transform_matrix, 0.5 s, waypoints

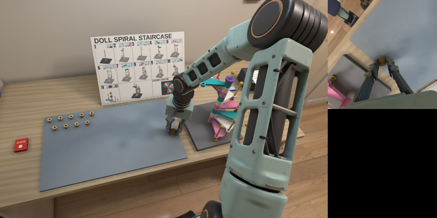R 443 -186 32, 0 1 -100, 66 75 1, 26. Base. Camera 62 152 770, 52 -37 -77, -47 -88 10
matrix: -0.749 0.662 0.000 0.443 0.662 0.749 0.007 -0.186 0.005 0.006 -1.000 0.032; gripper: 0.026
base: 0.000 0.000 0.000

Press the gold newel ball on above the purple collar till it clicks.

matrix: -0.750 0.662 0.000 0.443 0.662 0.750 0.007 -0.186 0.005 0.006 -1.000 0.058; gripper: 0.015
